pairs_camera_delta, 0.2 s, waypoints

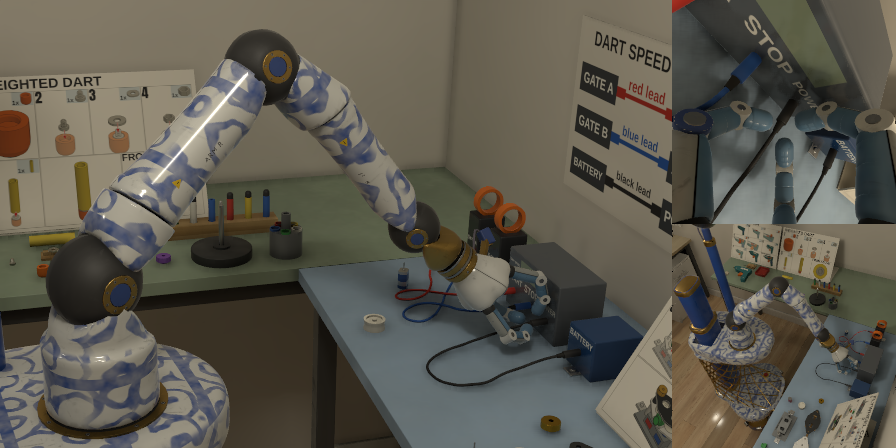R 295 148 1509, 73 57 36, 45 -2 -89, 24, tips 0 -20 133, 17 10 133, -17 10 132. Base. Camera 722, 3 -93 -37

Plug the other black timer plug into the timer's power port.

position x=-4 y=-16 z=-8 grip=+1 thumb thumb_x=+0 thumb_y=+0 thumb_z=+0 index index_x=+0 index_y=+0 index_z=+0 middle middle_x=+0 middle_y=+0 middle_z=+0 | base forward=+0 left=+0 turn_left=+0.0
